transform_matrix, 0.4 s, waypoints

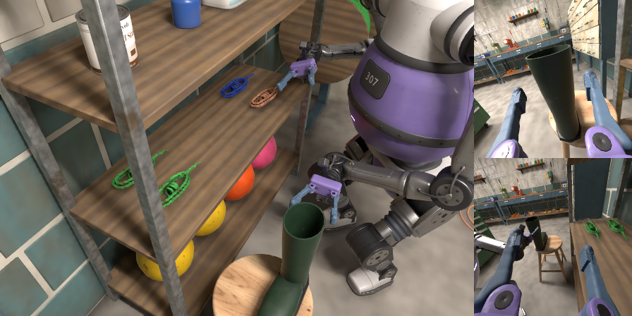R 311 -199 822, 62 78 -7, 70 -59 -41, 100. L 419 225 686, 70 72 4, 72 -70 -1, 100. Camera 774 748 1422, -19 -71 -67, -96 27 0
right matrix: 0.358 0.699 0.619 0.311 -0.202 -0.589 0.783 -0.199 0.912 -0.405 -0.069 0.822; gripper: 0.100
left matrix: -0.020 0.718 0.696 0.419 -0.032 -0.696 0.717 0.225 0.999 -0.008 0.037 0.686; gripper: 0.100

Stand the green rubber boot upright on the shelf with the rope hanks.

right matrix: 0.358 0.699 0.619 0.311 -0.202 -0.589 0.783 -0.199 0.912 -0.405 -0.070 0.757
left matrix: -0.019 0.718 0.696 0.419 -0.032 -0.696 0.717 0.225 0.999 -0.008 0.036 0.620
